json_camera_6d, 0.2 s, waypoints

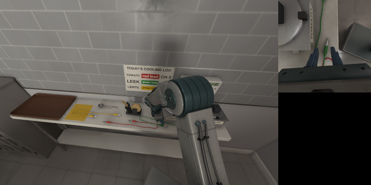R 169 202 753, 42 70 58, -5 65 -76, 32. Camera 1538, 0 -75 -66
{"arm": {"position": [0.169, 0.202, 0.753], "rotation": [0.906, -0.287, -0.310, -0.051, 0.653, -0.755], "gripper": 0.032}}

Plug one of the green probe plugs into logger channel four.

{"arm": {"position": [0.171, 0.224, 0.770], "rotation": [0.907, -0.292, -0.304, -0.042, 0.654, -0.755], "gripper": 0.032}}
